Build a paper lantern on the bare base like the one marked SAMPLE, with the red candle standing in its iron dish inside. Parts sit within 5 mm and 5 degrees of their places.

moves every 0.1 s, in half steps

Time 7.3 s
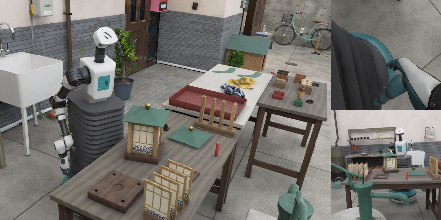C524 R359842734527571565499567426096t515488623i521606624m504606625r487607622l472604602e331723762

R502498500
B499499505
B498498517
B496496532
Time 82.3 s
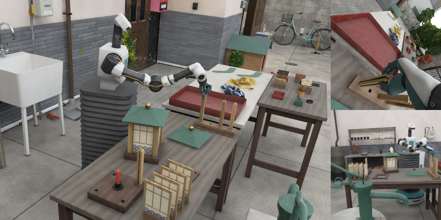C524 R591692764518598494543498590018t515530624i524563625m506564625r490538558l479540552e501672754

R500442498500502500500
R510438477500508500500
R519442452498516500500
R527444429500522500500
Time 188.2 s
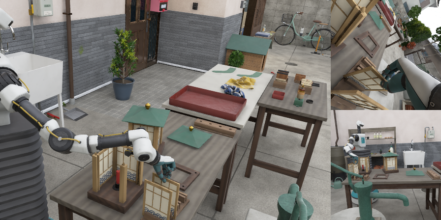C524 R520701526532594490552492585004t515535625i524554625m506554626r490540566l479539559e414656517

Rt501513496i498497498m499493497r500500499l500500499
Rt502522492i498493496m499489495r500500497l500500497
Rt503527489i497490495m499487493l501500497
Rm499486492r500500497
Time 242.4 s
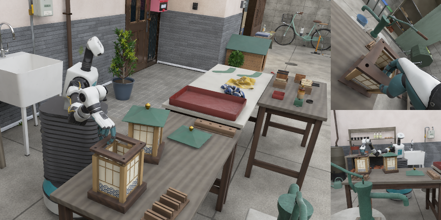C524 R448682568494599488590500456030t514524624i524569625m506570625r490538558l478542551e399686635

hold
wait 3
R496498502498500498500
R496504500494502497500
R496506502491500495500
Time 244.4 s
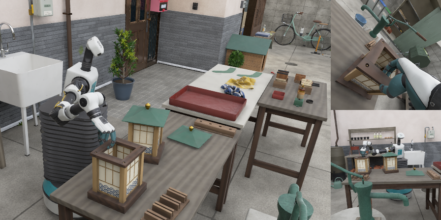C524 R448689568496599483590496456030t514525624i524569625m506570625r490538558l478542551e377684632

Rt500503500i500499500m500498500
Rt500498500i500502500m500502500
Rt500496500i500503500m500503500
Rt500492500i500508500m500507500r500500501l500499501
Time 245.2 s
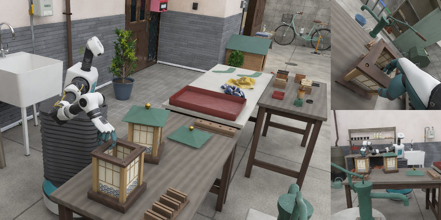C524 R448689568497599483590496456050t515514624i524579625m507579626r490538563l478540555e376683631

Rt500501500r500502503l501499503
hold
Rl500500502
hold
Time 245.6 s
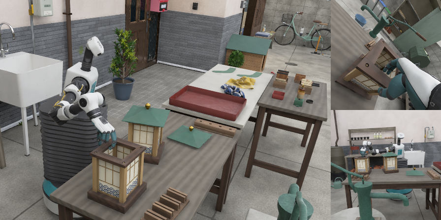C524 R448689568497599483590496456049t515515624i524579625m507579626r490540565l479539558e376683631

Rt500498500i500502500m500502499l500500501
R496486504l500500501
R496470504m500501500
R503460508
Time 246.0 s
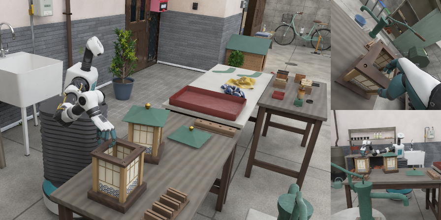C524 R448686568497599483590495456052t515513624i524580625m507580625r490540566l479539559e382686632

R509454513502500502500
R529454531504500504500
R553456553509498505500
R576462573509498507500
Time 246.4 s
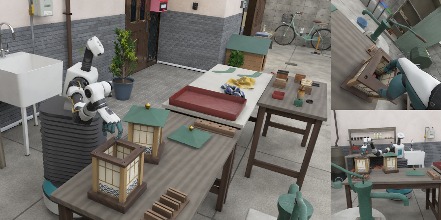C524 R456678574495599488590499456052t515513624i524580625m507580625r490540566l479539559e405685637

R591464585511498507500
R600470593513498505500
R600474593513500505500
R600478597513500505500
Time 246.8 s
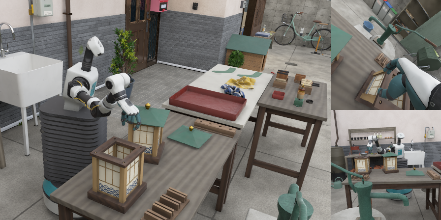C524 R476672593491600496590506457052t515513624i524580625m507580625r490540566l479539559e427679649

R598480597512500503500
R598484599514498501500
R596488599514498501500
R594490599514498499500
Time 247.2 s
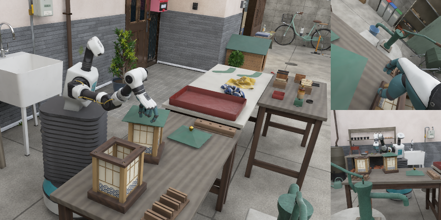C524 R496670613490599506590512459052t515513624i524580625m507580625r490540566l479539559e440672662

R594492601514498499500
R591496604512500499500
R589500608510500499500
R585504610510500499500
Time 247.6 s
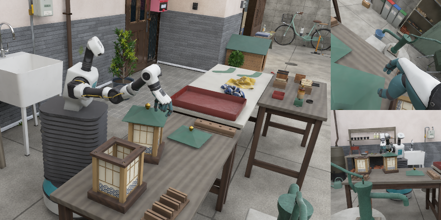C524 R516670635490598515591515461052t515513624i524580625m507580625r490540566l479539559e448666676

R583506610508500499500
R579512613506500497500
R578516615
R574522615502500496500
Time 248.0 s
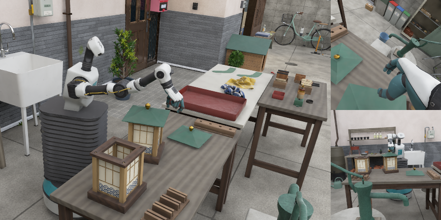C524 R532673658491598518591516461052t515513624i524580625m507580625r490540566l479539559e453661689

R572526617499500494500
R570536616499500490500
R568542614499498488500
R563550612499496486500
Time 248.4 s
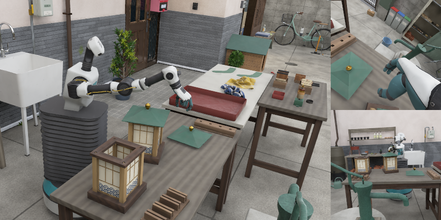C524 R548682681497598518592510462052t515513624i524580625m507580625r490540566l479539559e456663702

R561554609498496484500
R559564607498494480500
R558572603500492476500
R552582595501492474500
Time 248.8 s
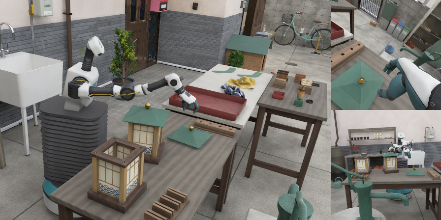C524 R561696702510598517594496467052t515513624i524580625m507580625r490540566l479539559e458675714

R542586582503492474500
R529588567504494478500
R519588550504494480500
R509578531503496486500
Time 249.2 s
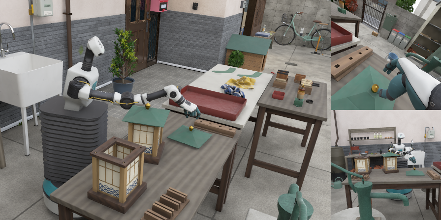C524 R567714715524595521594483470052t515513624i524580625m507580625r490540566l479539559e457693721

R502568518501498492500
R499548508
R496536504
R498516500
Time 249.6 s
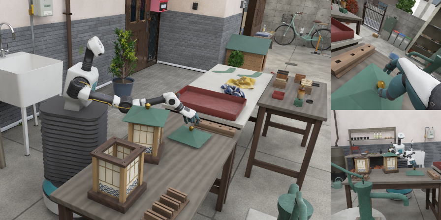C524 R568724716526594521594481471052t515513624i524580625m507580625r490540566l479539559e455701722

hold
R496498500
hold
hold
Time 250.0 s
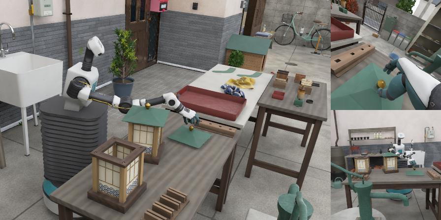C524 R568725716526594521594481471052t515513624i524580625m507580625r490540566l479539559e455702722

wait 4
R498496500
hold
hold
hold
R496510502t500505500i500495500m500495500
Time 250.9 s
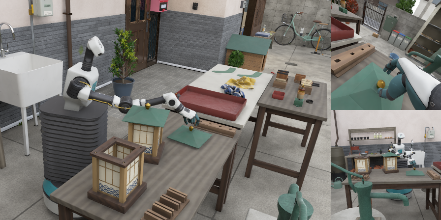C524 R568725716526594521594481471052t515513624i524580625m507580625r490540566l479539559e455702722

R496526502
R496538502t500505500i500495500m500495500
R498532502t500504500i500495500m500495500
R496524502t500504500i500495500m500495500
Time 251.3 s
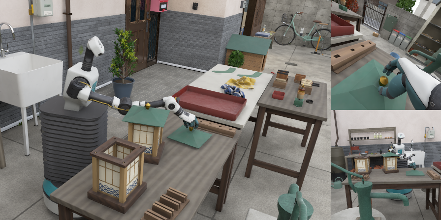C524 R568732716526594521594481471039t515519624i524573625m507573625r490540566l479539559e454704722

R496516502t500504500i500495500m500495500
Rt500504500i500495500m500495500
Rt500504500i500495500m500495500
Rt500504500i500495500m500495500
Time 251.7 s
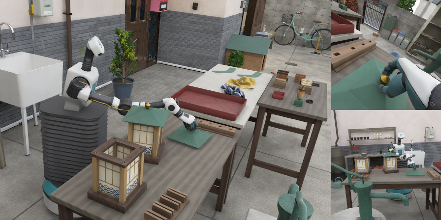C524 R568734716526594521594481471029t515524624i524567625m507567626r490540566l479539559e454705722

Rt500504500i500495500m500494500
Rt500504500i500499500m500500499
Rt500505499i499497499m500497498
R496498502t501517495i499492497m499491496r500500498l500501498
Rt502527491i498486496m499485495r500500497l501500497
Rt503530489i498485495m499484494l501501497
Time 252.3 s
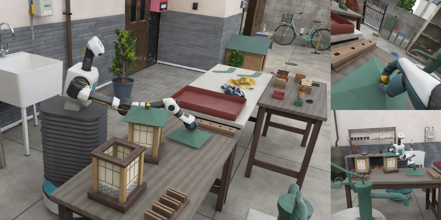C524 R568734716526594521594481471023t515527624i524565625m506565625r490540564l479539558e454705722

Ri498485495r500500497l501501497
Rr500500497
Rm499484493l500500498
Ri497485495r500500497l500500498
Rr500498498
